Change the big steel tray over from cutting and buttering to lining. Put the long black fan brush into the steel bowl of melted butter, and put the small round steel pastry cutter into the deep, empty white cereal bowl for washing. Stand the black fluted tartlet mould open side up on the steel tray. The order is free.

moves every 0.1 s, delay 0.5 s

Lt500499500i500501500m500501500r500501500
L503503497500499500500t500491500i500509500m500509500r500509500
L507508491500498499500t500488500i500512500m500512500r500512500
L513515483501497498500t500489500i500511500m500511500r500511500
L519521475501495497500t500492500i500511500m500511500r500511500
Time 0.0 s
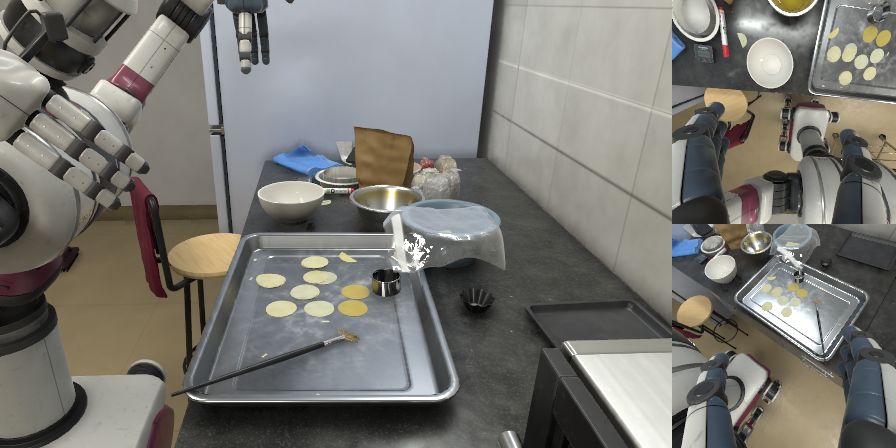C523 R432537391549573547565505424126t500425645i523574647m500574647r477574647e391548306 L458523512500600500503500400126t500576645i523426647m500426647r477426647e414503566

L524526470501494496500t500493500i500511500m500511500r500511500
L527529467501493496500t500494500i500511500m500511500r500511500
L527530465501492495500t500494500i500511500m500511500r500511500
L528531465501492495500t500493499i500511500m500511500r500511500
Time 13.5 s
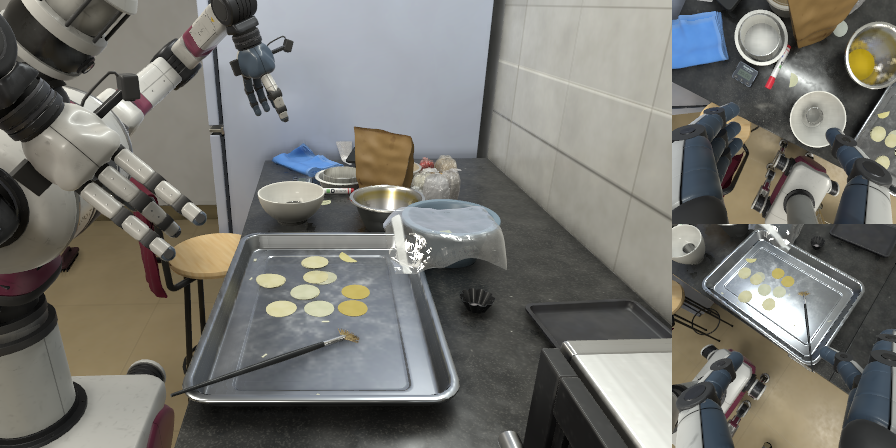C523 R447554389547581536564497423086t500443645i523601631m500547646r477601631e393549306 L464553547529595514543500410099t500559645i523442647m500442646r477442647e399533591

R521525499494501501500t500510489m500490500
R519525499495501501500t500512488m500495500
R518525499495501501500t500510492m500496500
R516524498496501500500t500508496
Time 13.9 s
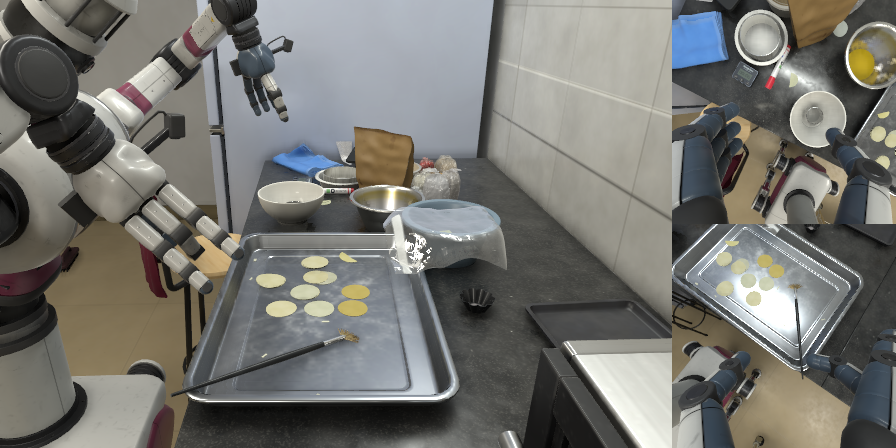C523 R457565388544585527563491423057t500454644i523601631m500529631r477601631e400549307 L464553547529595514543500410099t500559645i523442647m500442646r477442647e399533591

R515522498496501500500t500506499m500498500
R513522499497500500500t500505500
R512521499497500501500m500498499
R509517499t500507498i500499500m500491496r500499500
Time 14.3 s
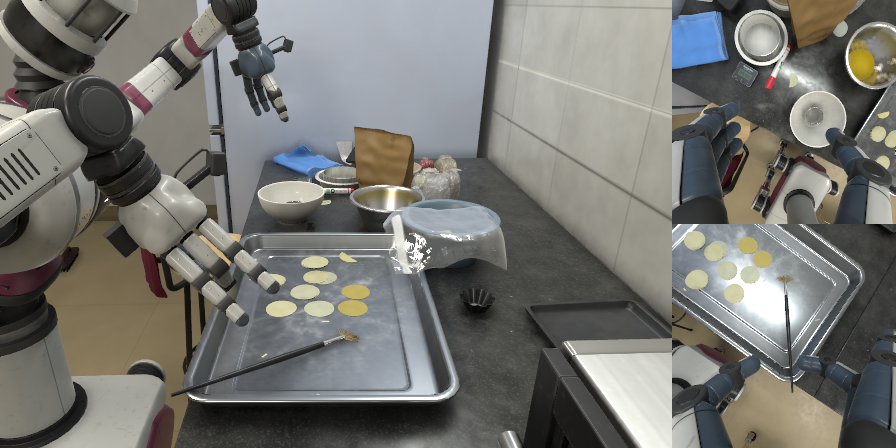C523 R464575387543588521563487423036t500467632i523601631m500521631r477601631e404549308 L464553547529595514543500410099t500559645i523442647m500442646r477442647e399533591

R506511500499501500500t500505500i500502498m500500501r500502498
R503506500t500504499i500501499m500496499r500501499
R501503500t500502501m500504502
Ri500504496r500504496
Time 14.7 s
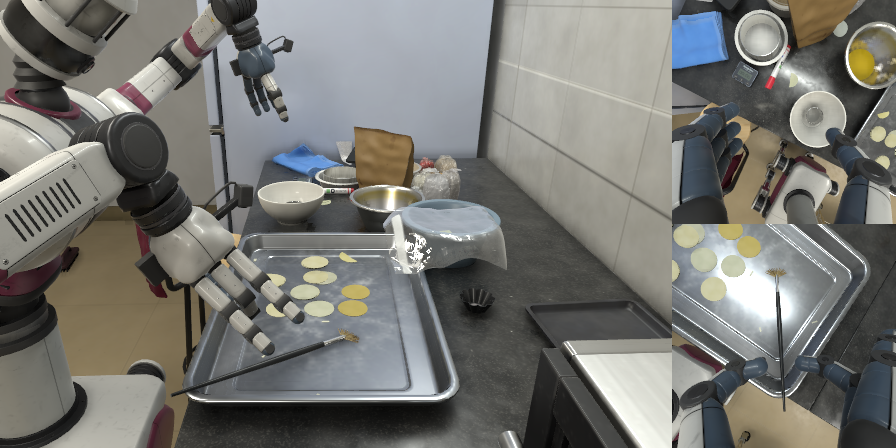C523 R471586386542589516563484424026t500475629i523601631m500519630r477601631e409551309 L464553547529595514543500410099t500559645i523442647m500442646r477442647e399533591

R500501500
hold
hold
hold
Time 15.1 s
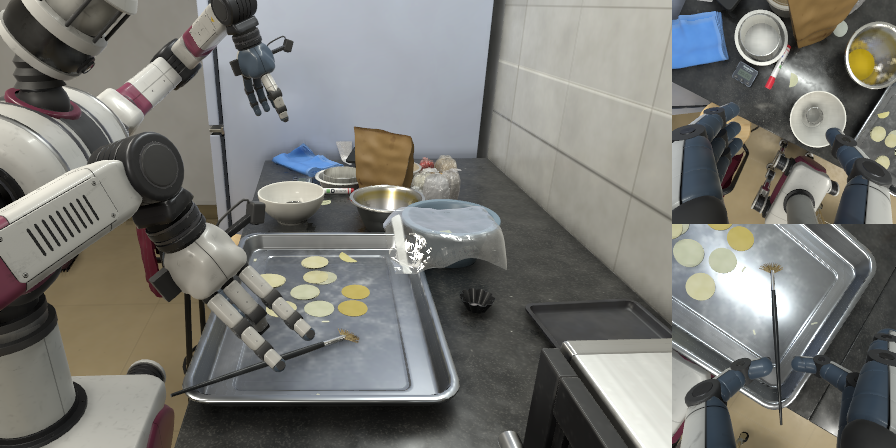C523 R473589386542590514562483423018t500479629i523599632m500515630r477599632e410551310 L464553547529595514543500410099t500559645i523442647m500442647r477442647e399533591

R500508500
R500517500
R500524499499500500500
R500527499
R499526500
R499523500t500505500i500503497m500496500r500503497
